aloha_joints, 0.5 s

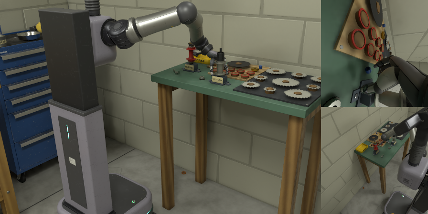R joints 128 55 25 102 -118 -78 82, 464 -408 890, -35 -36 -86, 72 -69 0, 41, tips 12 3 105, 12 76 106, 5 37 62, -8 34 55. Torso joints 749. Base. Camera -960 -1235 1390, 70 60 -38, 64 -77 -3
[2.234, 0.967, 0.443, 1.783, -2.064, -1.362, 1.425, 0.51, 0.012, 0.003, 0.105, 0.012, 0.076, 0.106, 0.005, 0.037, 0.062, -0.008, 0.034, 0.055, 0.749, 0.000, 0.000, 0.000]

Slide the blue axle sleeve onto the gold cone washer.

[2.187, 0.953, 0.438, 1.768, -2.080, -1.331, 1.460, 0.51, 0.012, 0.003, 0.105, 0.012, 0.075, 0.106, 0.005, 0.037, 0.062, -0.008, 0.034, 0.055, 0.749, 0.000, 0.000, 0.000]
